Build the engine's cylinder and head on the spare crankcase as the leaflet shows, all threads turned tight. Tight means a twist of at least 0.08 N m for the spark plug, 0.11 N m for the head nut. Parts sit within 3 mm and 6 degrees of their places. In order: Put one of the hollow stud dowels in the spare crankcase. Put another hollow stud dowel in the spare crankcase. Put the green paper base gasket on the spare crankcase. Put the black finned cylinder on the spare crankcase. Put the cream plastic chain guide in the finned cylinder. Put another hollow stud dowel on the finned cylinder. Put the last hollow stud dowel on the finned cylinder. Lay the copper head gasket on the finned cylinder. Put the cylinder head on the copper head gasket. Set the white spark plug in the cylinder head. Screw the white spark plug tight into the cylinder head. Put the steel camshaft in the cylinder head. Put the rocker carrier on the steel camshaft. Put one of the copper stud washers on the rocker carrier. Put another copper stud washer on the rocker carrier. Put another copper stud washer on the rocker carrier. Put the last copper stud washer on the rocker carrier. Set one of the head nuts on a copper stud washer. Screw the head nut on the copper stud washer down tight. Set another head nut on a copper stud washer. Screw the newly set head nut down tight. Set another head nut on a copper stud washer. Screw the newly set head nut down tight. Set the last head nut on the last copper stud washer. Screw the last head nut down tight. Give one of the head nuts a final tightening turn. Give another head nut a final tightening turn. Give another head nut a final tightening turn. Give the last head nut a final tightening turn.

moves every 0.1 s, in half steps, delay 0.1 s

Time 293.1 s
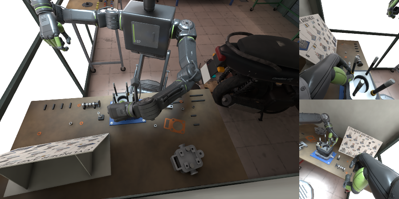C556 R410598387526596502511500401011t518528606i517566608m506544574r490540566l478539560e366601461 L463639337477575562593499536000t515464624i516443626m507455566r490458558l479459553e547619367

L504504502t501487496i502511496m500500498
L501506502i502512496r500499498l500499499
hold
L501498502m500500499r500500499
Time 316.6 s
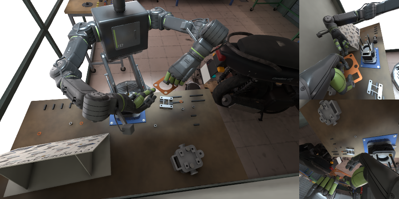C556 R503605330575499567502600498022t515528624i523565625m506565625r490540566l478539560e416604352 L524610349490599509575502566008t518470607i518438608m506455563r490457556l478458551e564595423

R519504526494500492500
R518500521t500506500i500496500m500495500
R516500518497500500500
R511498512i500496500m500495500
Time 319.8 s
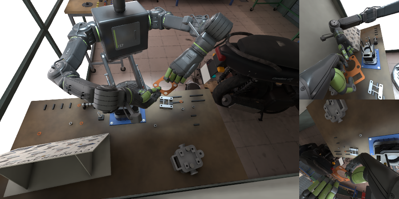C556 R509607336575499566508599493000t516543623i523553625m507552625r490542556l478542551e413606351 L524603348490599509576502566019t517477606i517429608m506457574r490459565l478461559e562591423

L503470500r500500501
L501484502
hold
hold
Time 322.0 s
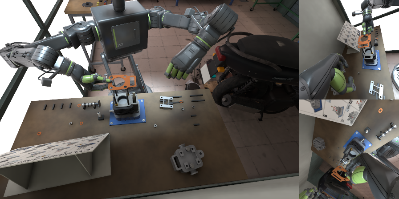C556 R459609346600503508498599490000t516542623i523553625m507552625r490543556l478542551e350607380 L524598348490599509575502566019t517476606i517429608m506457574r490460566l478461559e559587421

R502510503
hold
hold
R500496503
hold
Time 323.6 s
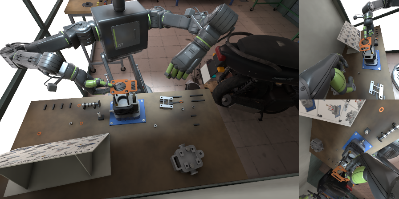C556 R459615345600503507497599490000t516542623i523553625m507552625r490543556l478542551e349609382 L524598348490599509575502566019t517476606i517429608m506457574r490460566l478461559e559587421

R502508503
R501508502
R500506503
R500504503
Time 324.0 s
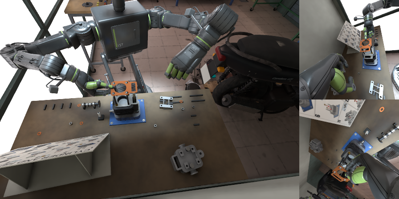C556 R459618345600503507497599490000t516542623i523553625m507552625r490543556l478542551e349609382 L524598348490599509575502566019t517476606i517429608m506457574r490460566l478461559e559587421

hold
Rt505541473
hold
hold
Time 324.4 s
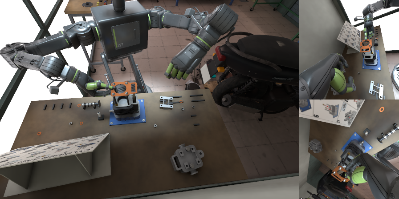C556 R459619345600503507497599490000t516542623i523553625m507552625r490543556l478542551e349609382 L524598348490599509575502566019t517476606i517429608m506457574r490460566l478461559e559587421

hold
R501502504
R501508504
R500516503
R501524502
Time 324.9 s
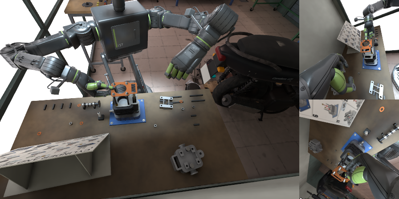C556 R459620345600503507497599490000t515542623i523553625m507552625r490543556l478542551e349609383 L524598348490599509575502566019t517476606i517429608m506457574r490460566l478461559e559587421

R502530503
R501534504
R500532503
R500526503
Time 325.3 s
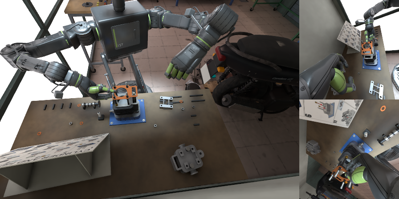C556 R459626345600503507497599490000t515542623i523553625m507552625r490543556l478542551e348610383 L524599348490599509575502566019t517476606i517429608m506457574r490460566l478461559e559587421

R500518503
R501512504
hold
R501500502
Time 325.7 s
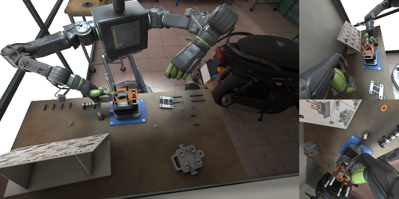C556 R459631345600503507497599490000t515542623i523553625m507552625r490543556l478542551e347611384 L524598348490599509575502566019t517476606i517429608m506457574r490460566l478461559e559587421

hold
hold
R501498504499498506500t504538477i495479489m498479487
R502498503500500513500t503532483i496483491m498483490r500501499
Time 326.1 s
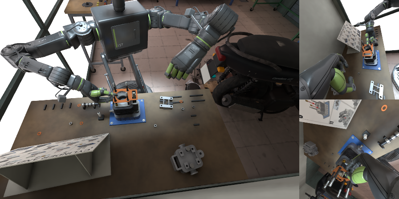C556 R459632345600504507497599490000t515542623i523553625m507552625r490543556l478542551e347611384 L524598348490599509575502566019t517476606i517429608m506457574r490460566l478461559e559587421

R501498502498500521500t501524489i497487494m499486493
R501498502496500528500t500517493i497492497m499490495
R501500502496500531500t500515494i497496498m500492496
R503500500496500531500t501513495m502494497
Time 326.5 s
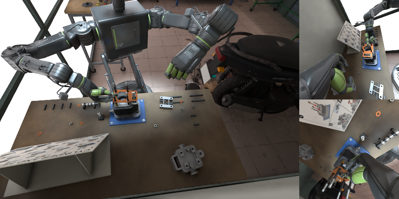C556 R459633345598518508483598489000t514541624i524552625m504551625r490544555l478542550e351611380 L524598348490599509575502566019t517476606i517429608m506457574r490460566l478461559e559587421

R503500500497500530500t500510496m501494497
R504500502497502530500t499508497i498494498e535484466 Le497500500
R502500503496502528500t499507498
R502500503496500525500i499495498m499494497
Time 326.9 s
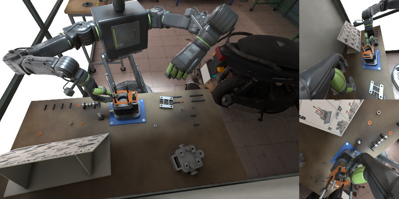C556 R459634345593537507464592488000t515541624i524554625m506552626r490544555l478542550e357609373 L524599348490599509575502566019t517476606i517429608m506457574r490460566l478461559e559587421

R502500503499500518500t500507498
R501500502498500511500m499495497
R501500502499500506500
hold
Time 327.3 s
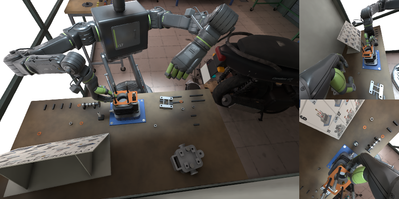C556 R459635345585552506449585486000t515540624i524555625m506552626r490544555l478542550e363607368 L524599348490599509575502566019t517476606i517429608m506457574r490460566l478461559e559587421

Rt500506498
hold
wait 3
R501498504
hold
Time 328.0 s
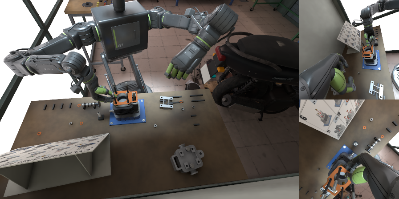C556 R459635345585553506449585487000t515540624i524555625m506553626r490544555l478542550e363607368 L524598348490599509575502566019t517476606i517429608m506457574r490460566l478461559e559587421

hold
hold
Rt500503499i499497499m500497499
Rt501500500i500499500m500499500
Rt500498500i500502500m500502500
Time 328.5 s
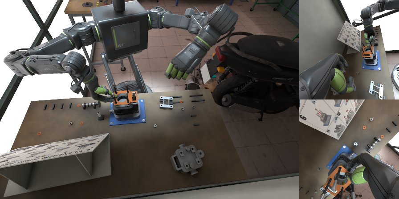C556 R459635345585553506449585487000t515540624i524555625m506553626r490544555l478542550e363607368 L524598348490599509575502566019t517476606i517429608m506457574r490460566l478461559e559587421

Rt500497500i500502500m500503500
Rm500502499
hold
Ri500500499
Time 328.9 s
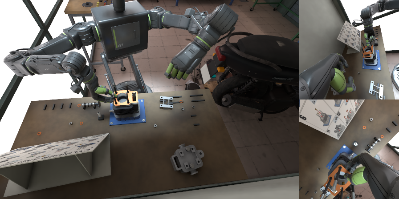C556 R459635345585553506448585487005t516537624i524558626m506555626r490544555l478542550e363607368 L524599348490599509575502566019t517476606i517429608m506457574r490460566l478461559e559587421

hold
R497498502
R488498501t499500500
R474494499498500501500
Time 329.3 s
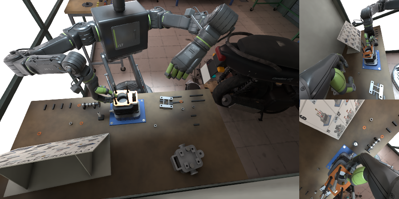C556 R459635345585553506448585487005t516537624i525559625m506555625r490544555l478542550e363607368 L524598348490599509575502566019t517476606i517429608m506457574r490460566l478461559e559587421

R456486498
R450468497i500499500m500502500r500498502l500499502
R459442498r500499504l500499503
R472424499i499499500r500498507l501498506
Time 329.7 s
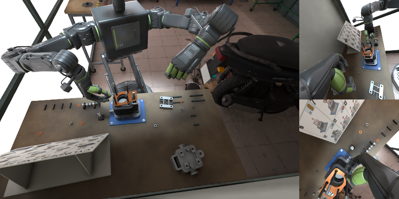C556 R451632345585553506448584486005t515537624i524558625m506556625r490543556l478542551e357607373 L524598348490599509575502566019t517476606i517429608m506457574r490460566l478461559e559587421

R477418500r500498505l501499504
R480424500r500500502
R483432500r500499503l500500502
R486446501r500499503
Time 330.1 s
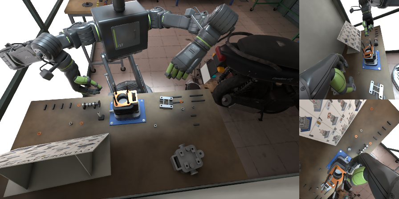C556 R445616344585553506448584486006t515537624i524557625m506557626r490541562l479540556e357603373 L524599348490599509575502566019t517476606i517429608m506457574r490460566l478461559e559587421

R490460503
R494474502r500500502l500500502
hold
hold
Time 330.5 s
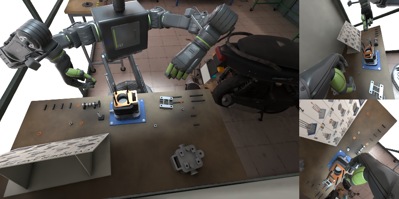C556 R442607344585553506448584486006t515537624i524557625m506557626r490540565l478540558e359601372 L524598348490599509575502566019t517476606i517429608m506457574r490460566l478461559e559587421

hold
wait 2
Lt504498501i500497502m500500501
Lt525485503i499482508m499501515r500501504l500500501
Lt544466496i502454506m497471545r498491534l500500516
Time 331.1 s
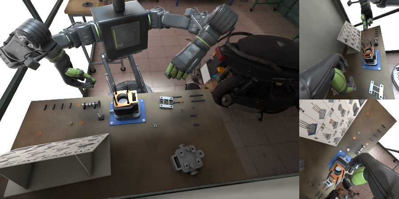C556 R442607344585553506448584486006t515537624i524557625m506557626r490540566l478540559e359601372 L524598348490599509575502566018t519475607i517428609m506457575r490460566l478461559e559587421

Lt545449482i508437491m497419544r494449554l493478541
Lt523441470i507451484m499398514r493405532l481435536
Lt496449470i508474483m501423487r495411501l479423512
Lt490470479i505491491m501466482l487442488
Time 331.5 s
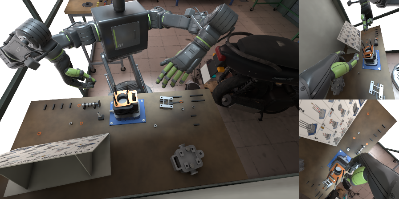C556 R442607344585553506448584486006t515537624i524557625m506557626r490540566l478540559e359601372 L524599348490599509575502566037t571418588i523363603m504369619r483391620l466421605e559587421

Lt495490491i502500500m500493494l497477487
Lt499506505i494523519m499519511r500505504l500495496
Lt494521514i490555530m499567515r502544517l502516510
Lt481535515i493582522m501596483r505586497l511559510
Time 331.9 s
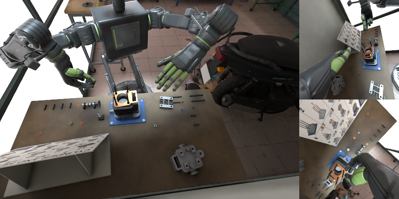C556 R442607344585553506448584486006t515537624i524557625m506557626r490540566l478540559e359601372 L524598348490599509575502566019t561402577i522371611m504365616r483367608l459382590e559587421

Lt469543504i498571507m503578458r506585460l518576481
Lt470537494i501541497m502537457r505550446l515558462
Lt479524495i500512497r502513464l510522464
Lt491510496i500503499m500502493
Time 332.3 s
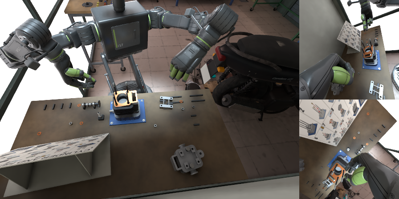C556 R442607344585553506448584486006t515537624i524557625m506557626r490540566l478540559e359601372 L524598348490599509575502566000t529448585i518449625m506456581r490460572l477461571e559587421

Lt497503498i500502500m500500495r500500497l501501494
R501496502498498501500 L496500505496502498500t497503497i500504499m500500496l500499496
R501496502494492502500 L490504507490506497500
R501494502488484501500 L484510509485512496500i500501500l500499498
